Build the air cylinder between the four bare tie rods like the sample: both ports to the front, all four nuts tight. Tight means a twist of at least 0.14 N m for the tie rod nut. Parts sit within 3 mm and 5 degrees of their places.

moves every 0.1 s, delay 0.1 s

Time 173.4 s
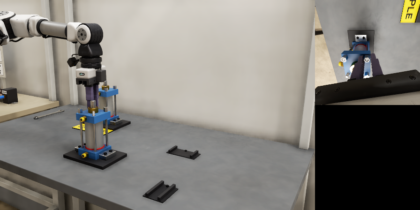C514 R444566503501600500523500597018e362502543

R500500500500438500500e500500500
R500500500500438500500e500497499
R500500500500438500500e501503501
R500500500500438500500
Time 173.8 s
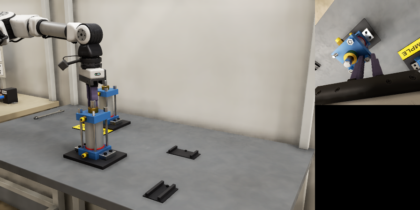C514 R444566503501600500440501580018e362502543

R500500500500438500500e500503501
R500500500500437501500e501498499
R500500500500437500500e501503501
R500500500500438500500e500499500
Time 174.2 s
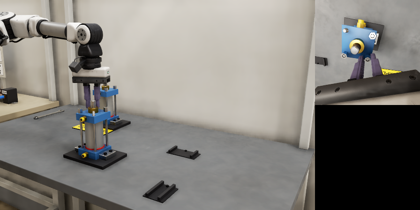C514 R444566503501600500400501505018e362502543

R500500500500447500482
R500500500500469500500
R500500500500489500500
hold
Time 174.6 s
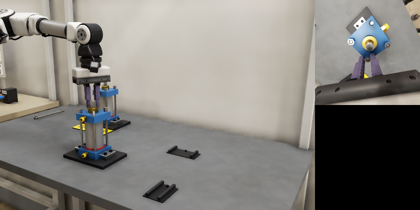C514 R444566503501600500415501448013e362500542

hold
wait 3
R501500500500524500500
R501500500500547500500e503519506
R501500500500559500500
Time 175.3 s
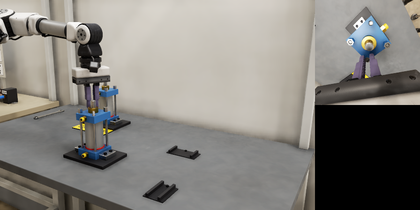C514 R444566503501600500410501457012e362501543

R501500500500560500500
R501500500500561500500
R501500500500561500500
R501500500500561500500e504522505
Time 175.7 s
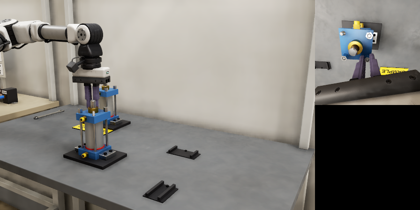C514 R444566503500600500407500537012e363509545

R501500500500561499500
R501500501500561500500
R500500501500561500500
R500500501500561500500
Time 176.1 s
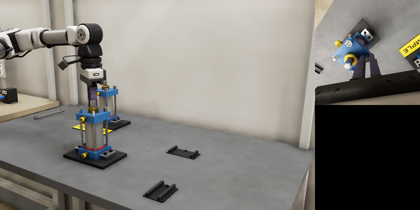C514 R444566503500600500466500594012e365517547

R501500501500561500500
R501500501500560500500e500499500
R501500501500560500500
R500500501500560500500
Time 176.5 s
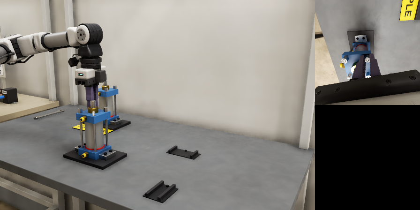C514 R444566503500600500548500588012e365521547

R500500501500561500500e498498500
R500500501500561500500
R501500501500559500500e501502500
R501500501500552500500
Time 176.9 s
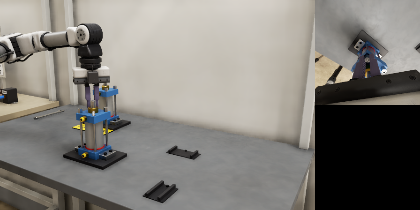C514 R444566503501600500597499523012e365520547

R501500501500544500500e499492499
R501500501500539500500e497488499
R501500501500538500500
R501500501500539500500
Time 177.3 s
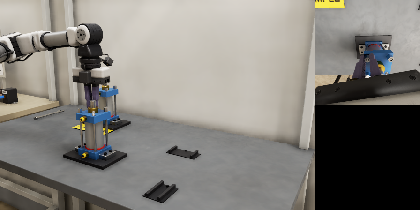C514 R444566503500600500591500459012e365519547

R501500501500537499500
R501500501500524499500
hold
hold
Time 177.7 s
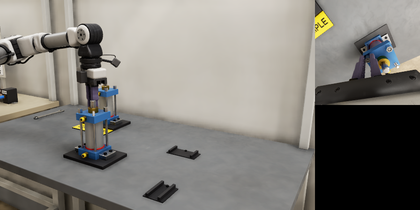C514 R444566503501600500563499422013e365522547

hold
R500500500500501500514
R500500500500501500505
hold
R500500500500500500500
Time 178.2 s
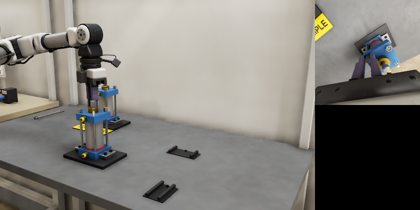C514 R444566503501600500562499421022e365522547

hold
hold
R500497500
R500491500e499490499
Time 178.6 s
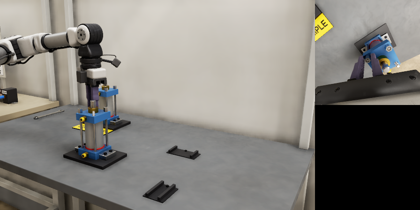C514 R444566503501600500562499421018e366522547

R499479501e496473496
R499465503e495465494
R498461509500499500512e493473495
R496466517500497500500e488481496
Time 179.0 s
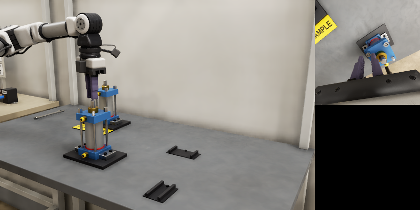C514 R444556504501600500562500421018e364513546

R494478523500488500500e480474493
R493488524500474500500e478472491
R492497527500462500500
R491503535500457500500e479498497
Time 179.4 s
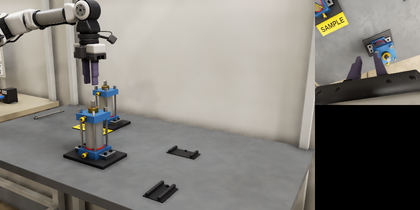C514 R441548513501600500579499439030e357503543

R490507544500456500500
R488508547500456500500
R488507547500456500500
R487507547500456500500
